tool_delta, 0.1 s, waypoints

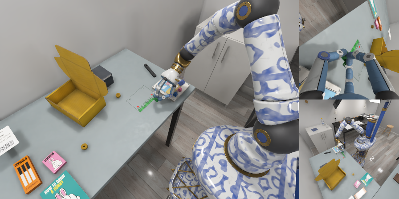R 47 575 473, -55 61 -57, -83 -38 39, 4, tips 0 -15 145, 1 0 138, -13 8 145. Base. Camera 651, 1 78 62, 100 -2 0

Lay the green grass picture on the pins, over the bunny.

R505502493499501499496t500516491i494497496m517481485 B500500500
